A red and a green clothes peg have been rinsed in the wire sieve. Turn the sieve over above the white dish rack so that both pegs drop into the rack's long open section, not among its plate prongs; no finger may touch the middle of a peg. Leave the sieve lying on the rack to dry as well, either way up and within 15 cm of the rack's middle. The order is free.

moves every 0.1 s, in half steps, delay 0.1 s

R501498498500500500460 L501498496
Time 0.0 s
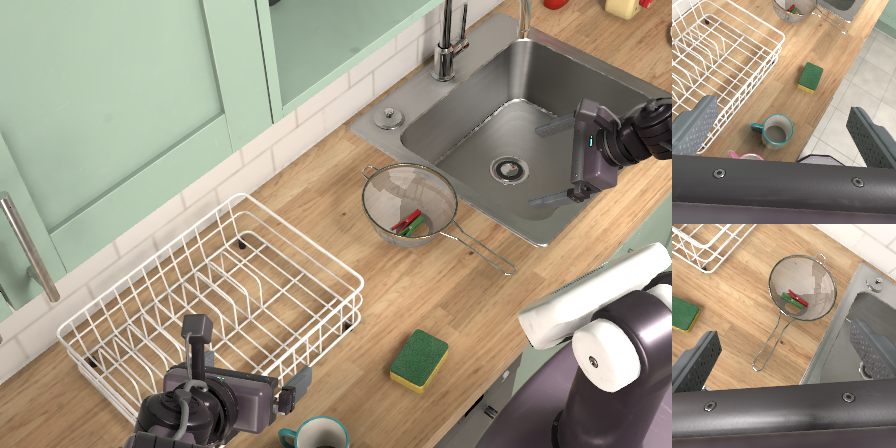C549 R561740485435568534518469594110e655692403 L464716387525565572596491474110e438708273

R502506501498504499460
R507518505497508497460
R513538516492516493500 L501500498
R520560527485528488500
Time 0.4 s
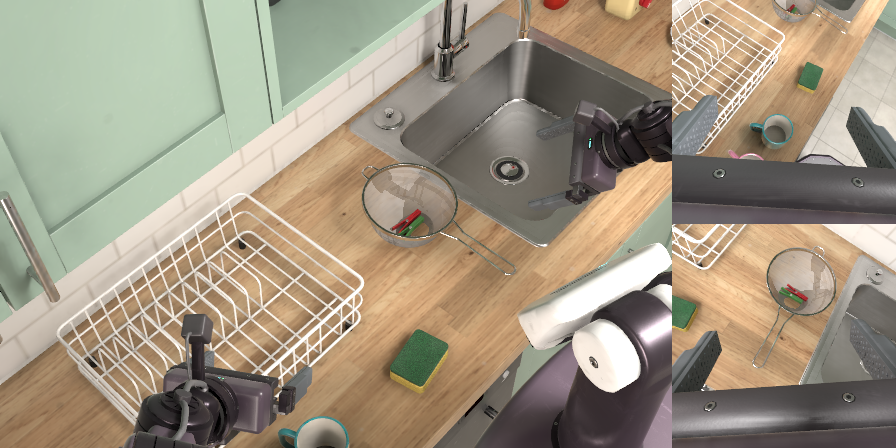C549 R562744486438570536522471593106e655692403 L464716387525565572596491474110e438708273

R523580535481536488460
R525594540477538493460
R524600542472536500500e478514562
R524602537470532505500e477524560
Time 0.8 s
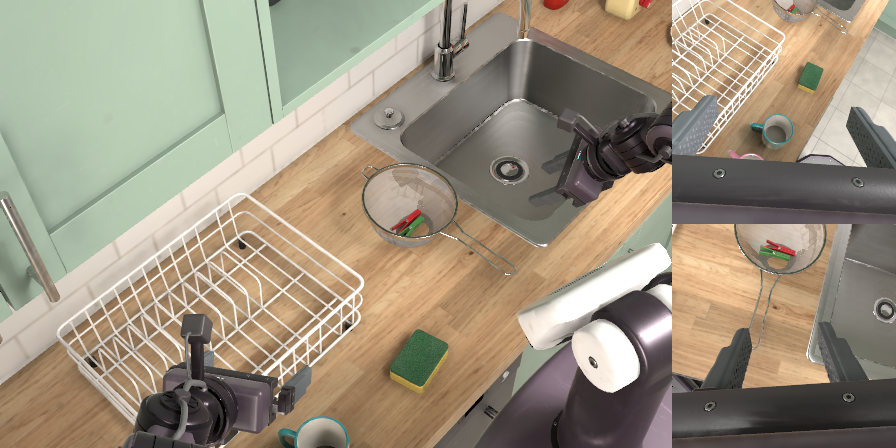C549 R567763495452579538544485588049e652691414 L464716387525565572596491474110e437708273

R517600533464526516500e476528557
R509598525455518527500
R502588518450510534500
R496570509447504537500
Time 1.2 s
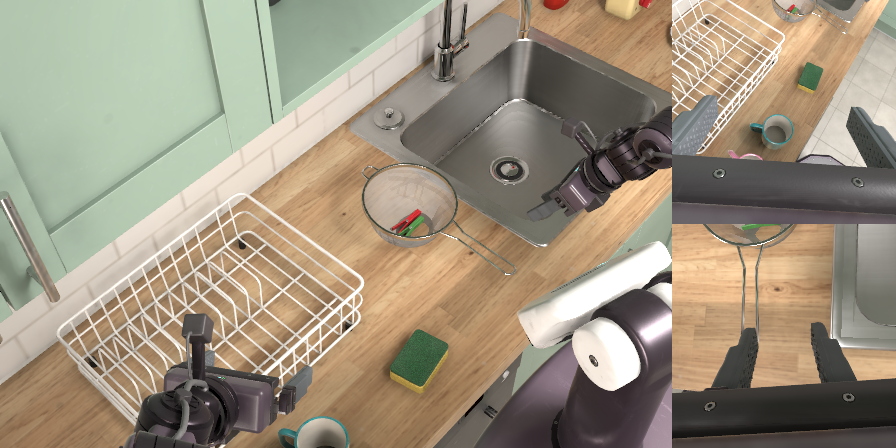C549 R570786502445581520558520579045e646697427 L464716387525565572596491474110e438708273

R490552503446498539500
R486540497447494542500
R488526493454494536500
R490514492464494527500
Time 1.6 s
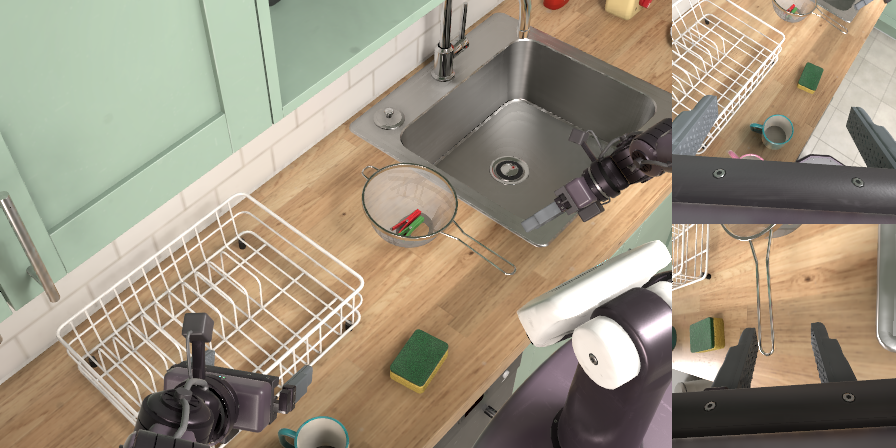C549 R567798503423562488544566561045e634705442 L464716387525565572596491474110e438708273

R490506492472494521500
R491504490476494517500
R494502489482496512500
R497502492491498507500
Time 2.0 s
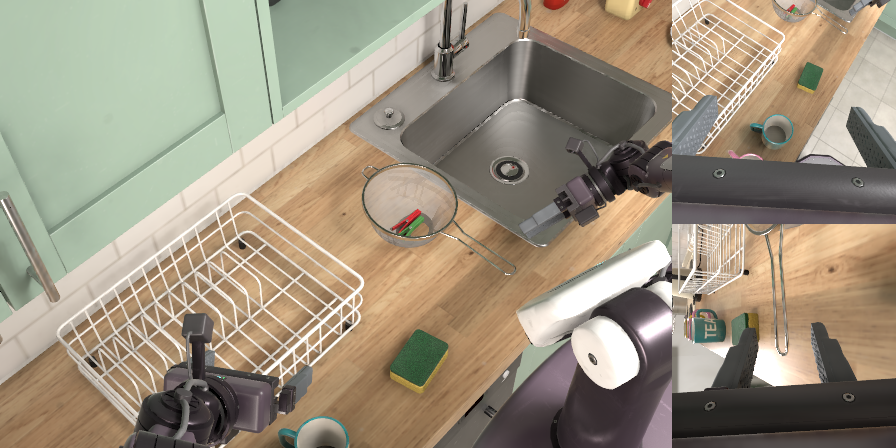C549 R565800502416546472530583547045e625714449 L464716387525565572596491474110e438708273

hold
hold
hold
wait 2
R500496496
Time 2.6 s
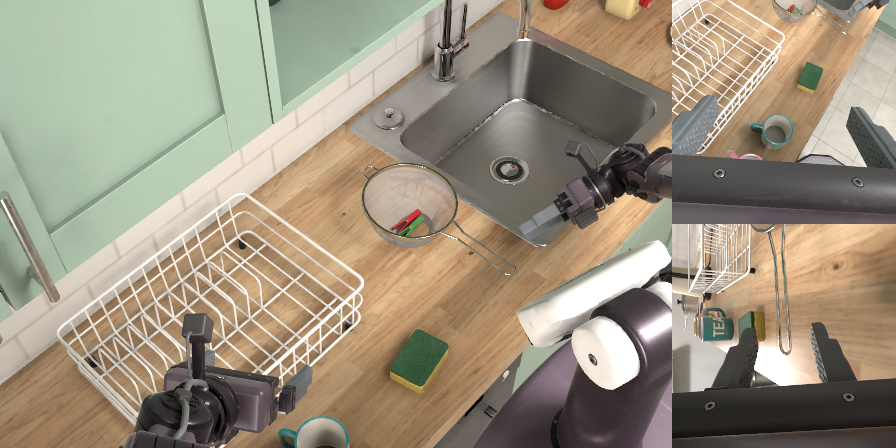C549 R565800502415544471528585545045e623717449 L464716387525565572596491474110e438708273

hold
hold
R491506484
R480516473
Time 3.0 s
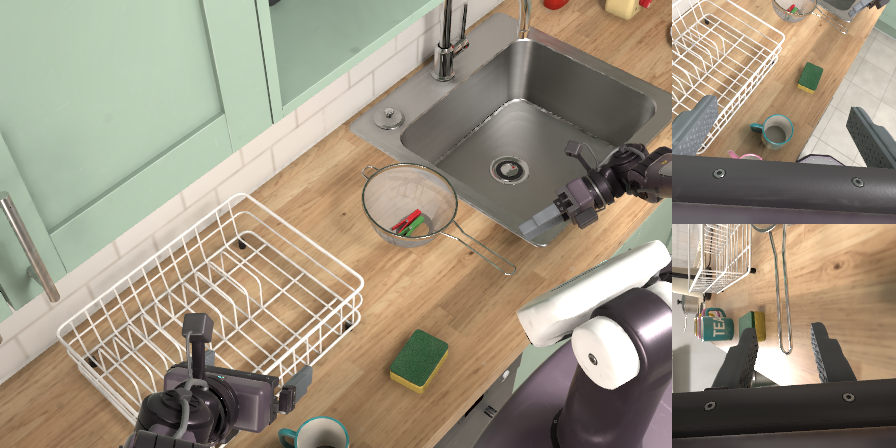C549 R565800501415544471528585545045e624717449 L464716387525565572596491474110e438708273

R470524467
R460528465
R452528468
R452526475
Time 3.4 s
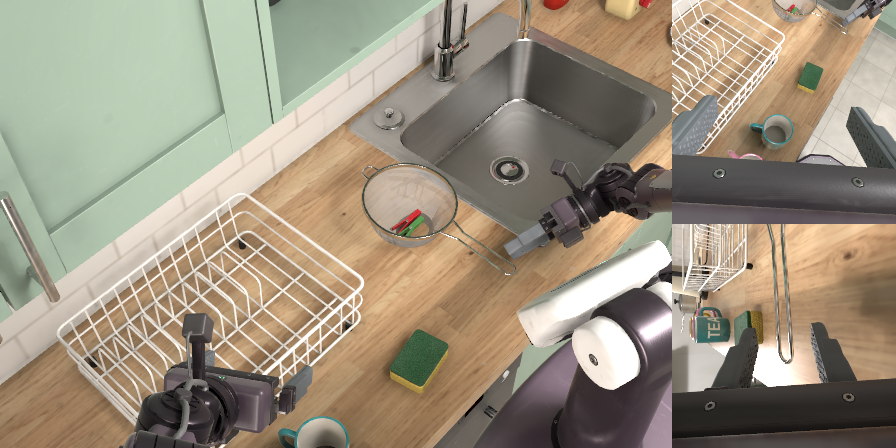C549 R557806494415544471528585545045e624718449 L464716387525565572596491474110e438708273

R463518484
R477510489
R490504492
hold
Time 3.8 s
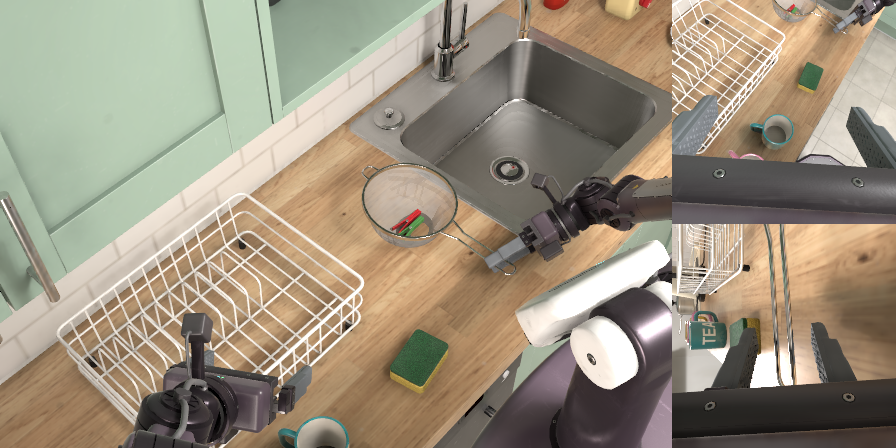C549 R550810492415544471528585545045e621720450 L464716387525565572596491474110e438708273

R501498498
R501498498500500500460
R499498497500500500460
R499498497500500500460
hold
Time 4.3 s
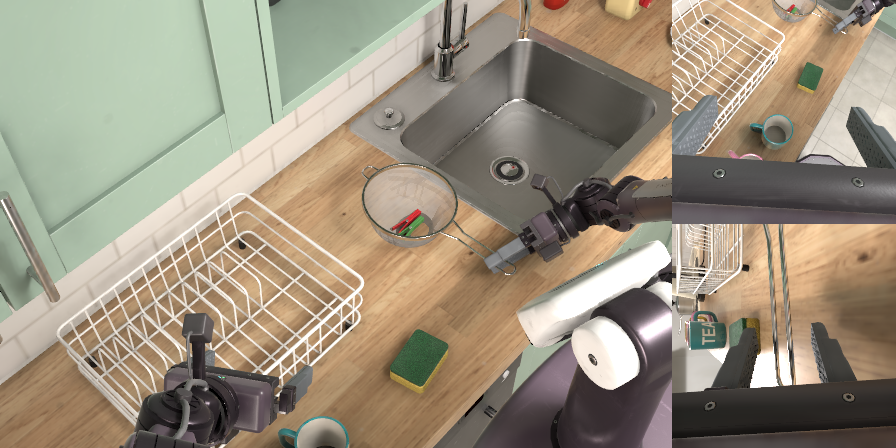C549 R550810492415544471528585545045e621720450 L464716387525565572596491474110e438708273

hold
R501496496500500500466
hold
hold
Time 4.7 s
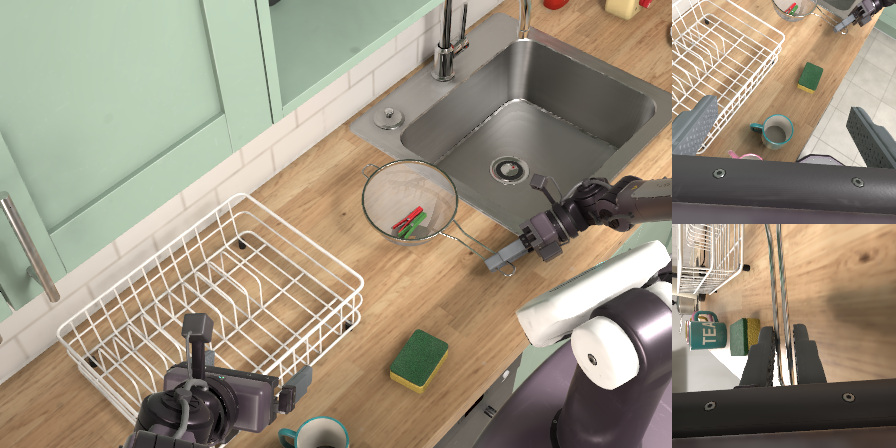C549 R550810491415543471528585545005e621720450 L464716387525565572596491474110e438708273

hold
hold
hold
hold
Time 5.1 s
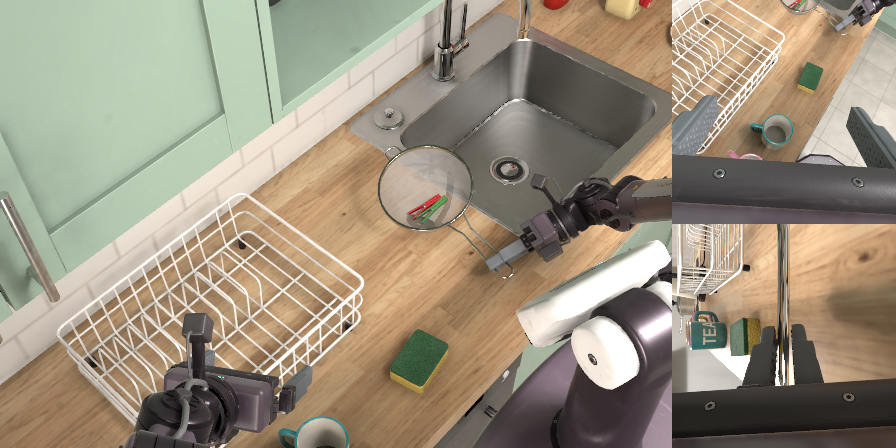C549 R550810492415543471528585545013e621720450 L464716387525565572596491474110e438708273

hold
hold
hold
hold
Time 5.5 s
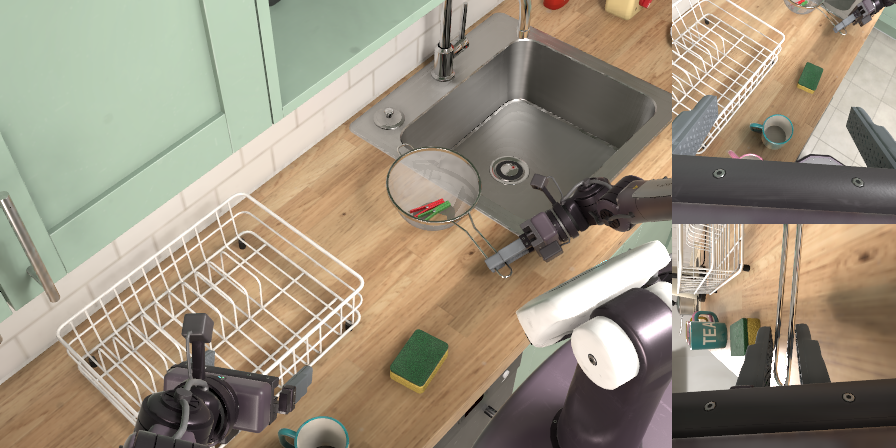C549 R550810491415543471528585545019e621720450 L464716387525565572596491474110e438708273

hold
hold
R501494498
R501480498
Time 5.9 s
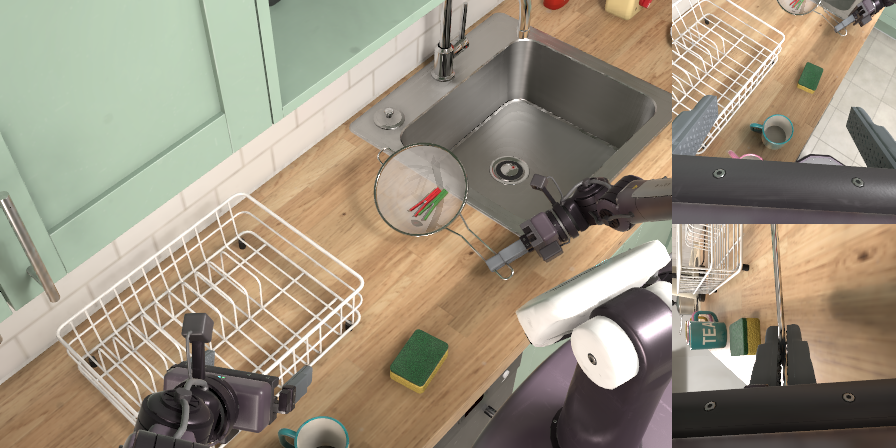C549 R550810491415544471528585544005e621720450 L464716387525565572596491474110e438708273

R499462497
R499438497
R501420498
R501422498
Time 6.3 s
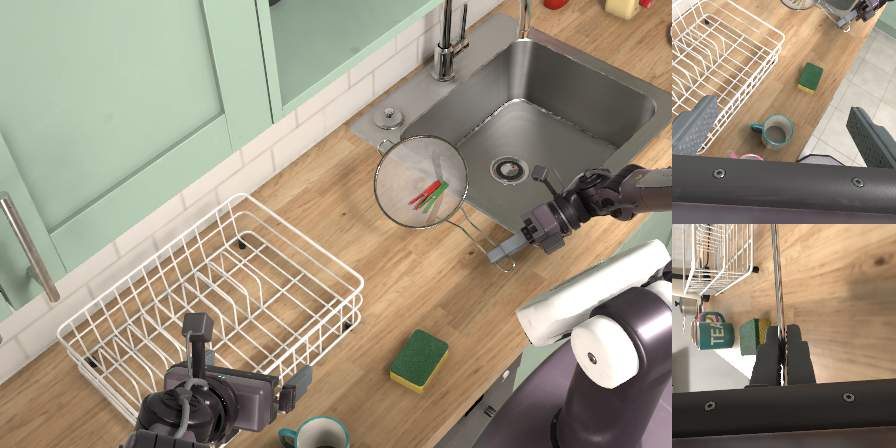C549 R550803492415544471529585544005e624714449 L464716387525565572596491474110e438708273

R500440496
R499466497
hold
R499496497
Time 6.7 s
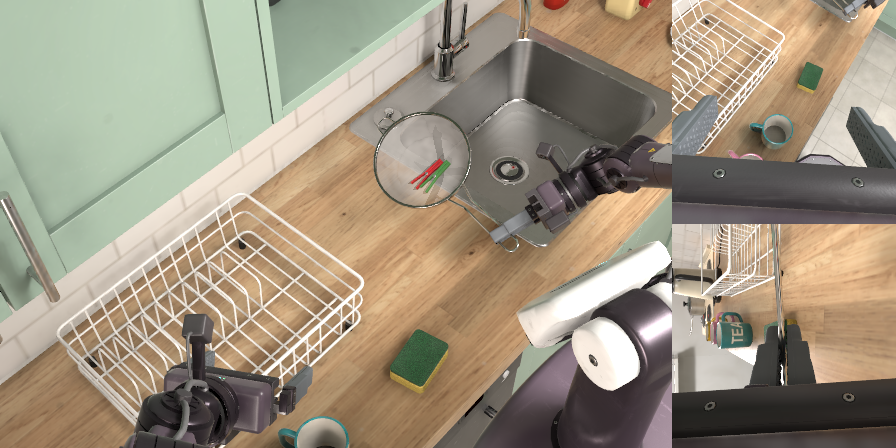C549 R550790492415544471529585544005e630708446 L464716387525565572596491474110e438708273

hold
R500494496504500501500
R494484489506496500500
R485470483509492499500
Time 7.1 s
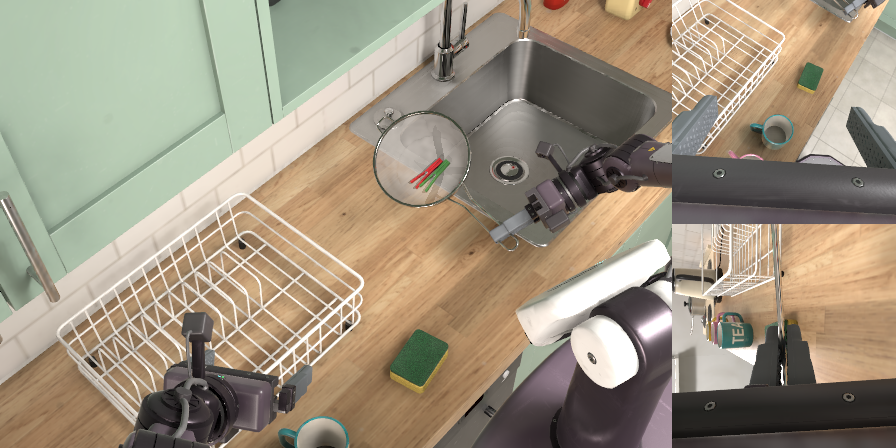C549 R550790492415544471528585545005e630708446 L464716387525565572596491474110e438708273

R470450471514486497500
R456434459521478495500
R441436449529468492500
R429452445531464491500
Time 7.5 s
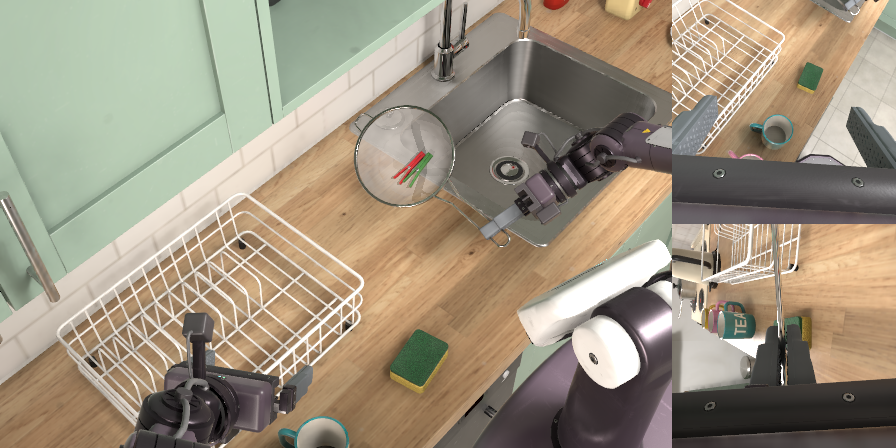C549 R543780486420550466525579556005e632705444 L464716387525565572596491474110e438708273

R419484443531462491500
R412514446531462493500
R410532450528464494500e426516546
R410538454526466493500e415512548 Le498502499
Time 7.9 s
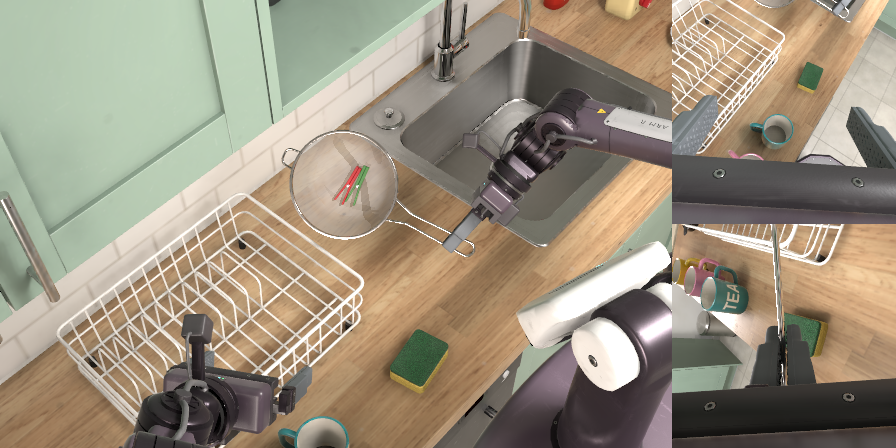C549 R526776474436564459511562578005e624708451 L464716387525565572596491474110e438708273

R415538465529466492500
R424532481533466492500
R446518500537468493500
R474504518539474494500
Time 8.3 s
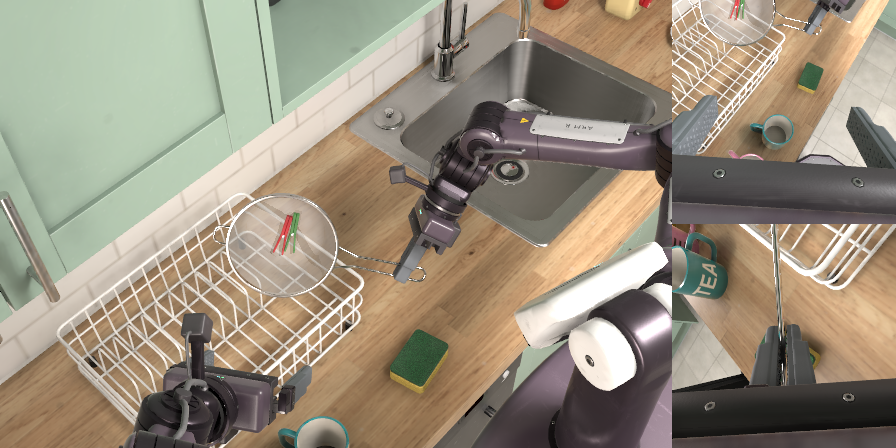C549 R507785467453578459492543590005e603710460 L464716387525565572596491474110e438708273

R494496521539480498500
R502494516540484501500
R508494514540486503500
R506494511538486506500
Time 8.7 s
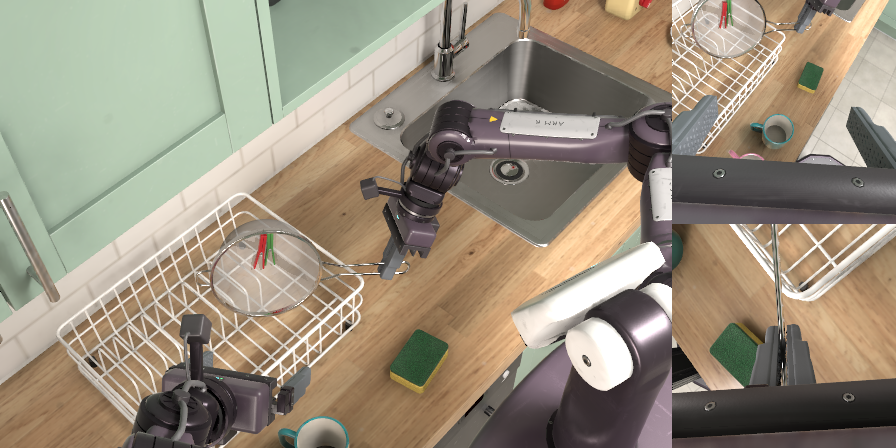C549 R503786472463590478477515596005e598707462 L464716387525565572596491474110e438708272

R503496510539486511500
R501498509538486513500
R502500505536486512500
R505500504535486514500
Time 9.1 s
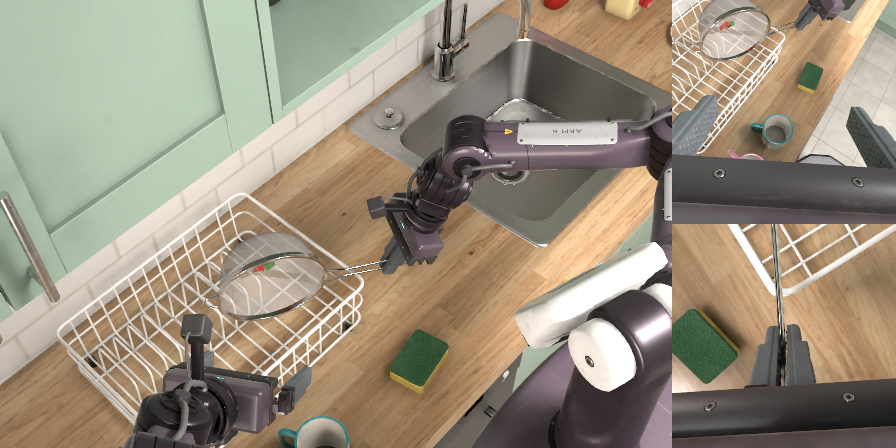C549 R504786474459591501466484593005e604706460 L464716387525565572596491474110e438708272

R502500507536486518500
R496500511537486521500
R486502520537486521500
R478504530538484523500
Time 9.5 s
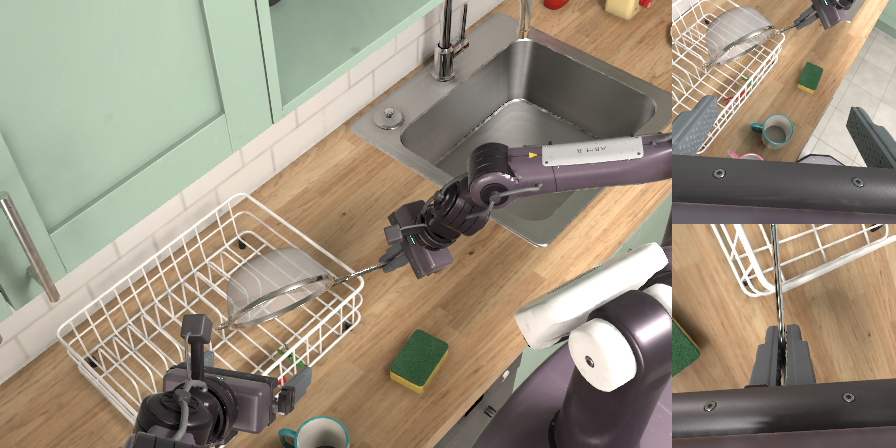C549 R503786476448583521460455580005e612708457 L464716387525565572596491474110e438708273

R468502537541484527500
R462498541543484527500e493514502
R451486549544486526500
R438474560543490521500e450512519
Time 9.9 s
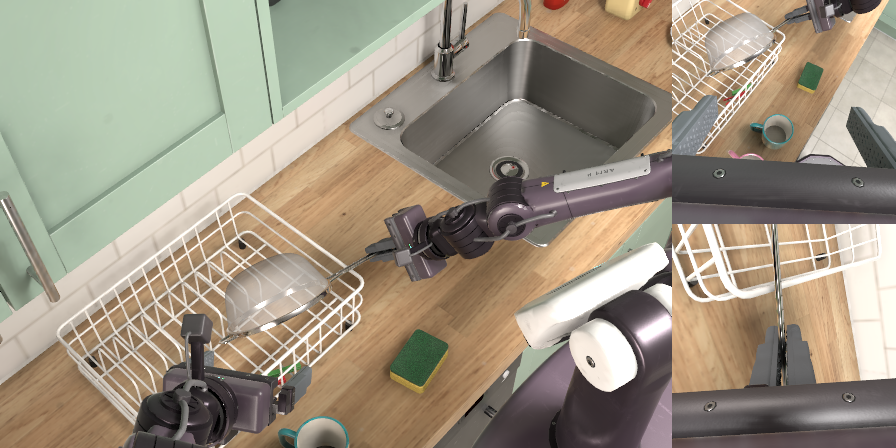C549 R496787485431563536462426556005e614711456 L464716387525565572596491474110e438708273

R425470565538494513500e418500528
R415466570533496509500e403488529
R414468567526498506500e401490522
R423470560520500504500
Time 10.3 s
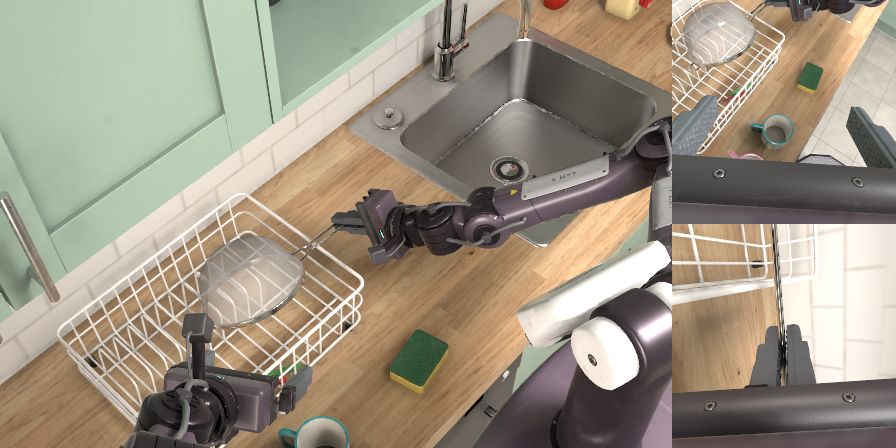C549 R481782500423542548468410529005e599711461 L464716387525565572596491474110e438707272

R445476541514502503500
R468484522507502503500
R487490510
hold
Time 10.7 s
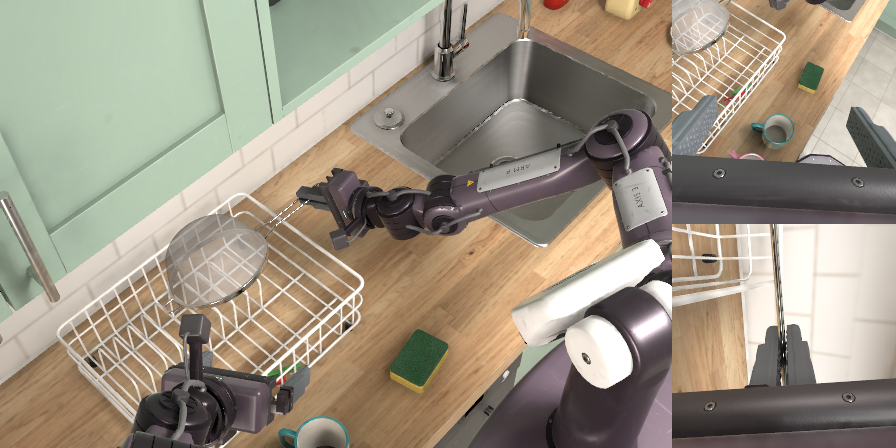C549 R468778510424536554469407518005e586711463 L463716387525565572596491474110e438707272

hold
hold
hold
hold
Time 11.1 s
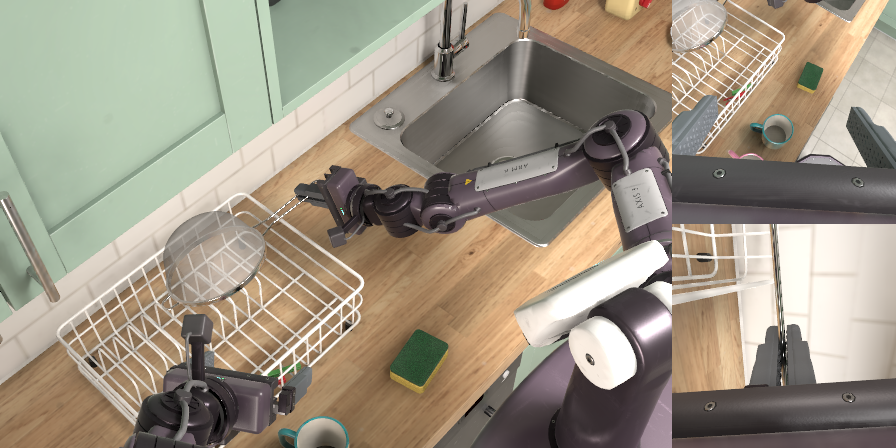C549 R467777511424535554469407518005e585711463 L464716387525565572596491474110e438707272

R501508496
R501520496
R503528499
R503530499
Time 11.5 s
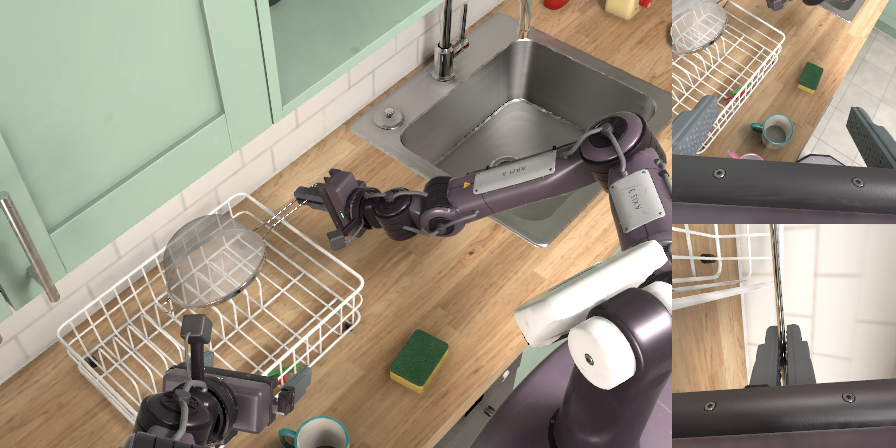C549 R467780511424535554469407518005e584712463 L464716387525565572596491474110e438707272

R501524496
R501516496
R503506499
hold
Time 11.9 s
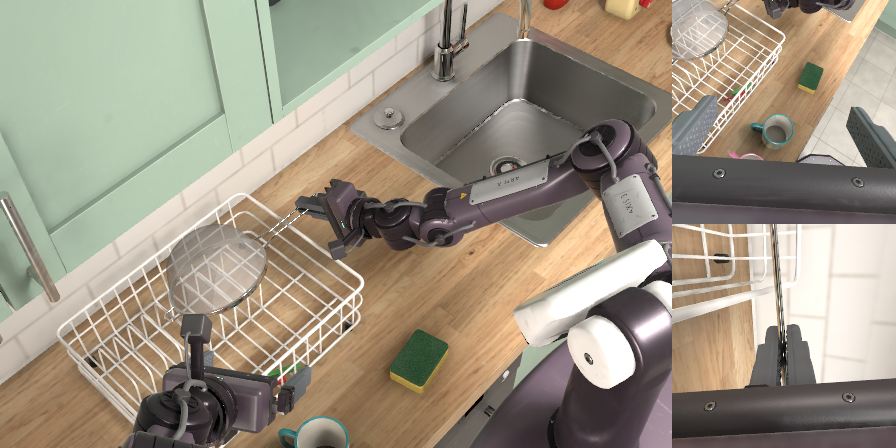C549 R467786511423535554469406518005e582715462 L464716387525565572596491474110e438707272

hold
R501498496
hold
hold
R503498497
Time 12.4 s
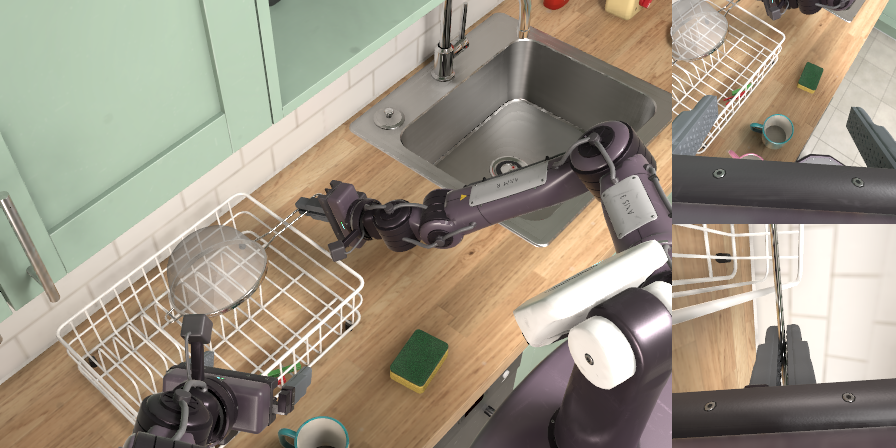C549 R467786511424535554469407518005e582715462 L464716387525565572596491474110e438707272

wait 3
R503498499500498500540
R503498499500498500540
R503498497500500500540
R503498497500500500540
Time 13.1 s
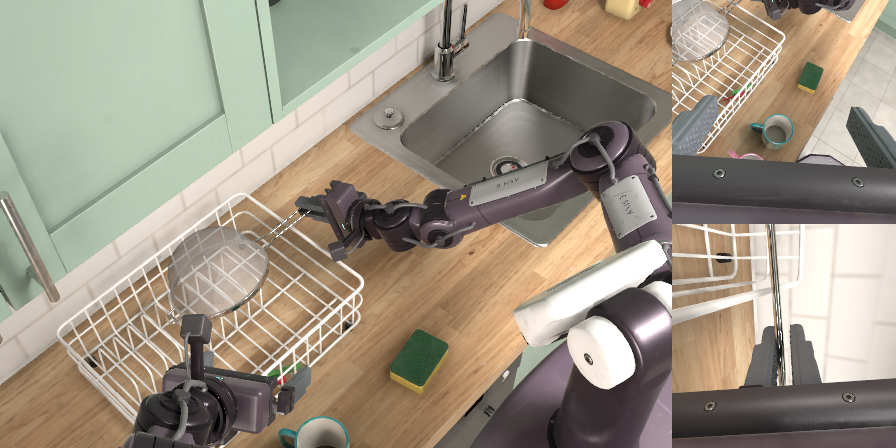C549 R467786511423535554469407517017e582715462 L464716387525565572596491474110e438707272

R501496498500500500540
R501498498500500500531
R501498498
hold
